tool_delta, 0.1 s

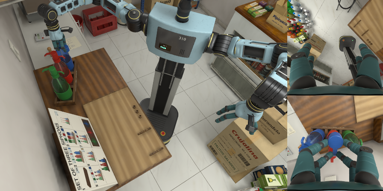R -423 802 827, 1 100 -1, 21 -1 -98, 28, tips 19 -21 130, 19 24 130, -19 9 130, -19 -12 130. L 405 660 314, 0 100 0, -94 0 35, 112, tips 19 66 131, 19 -66 131, -19 -66 131, -19 66 131. Base. Camera 1165, 5 84 54, 100 -7 0

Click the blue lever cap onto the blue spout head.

R458442486500499503485t500527487i500458475m500462470r500537473 B500500500
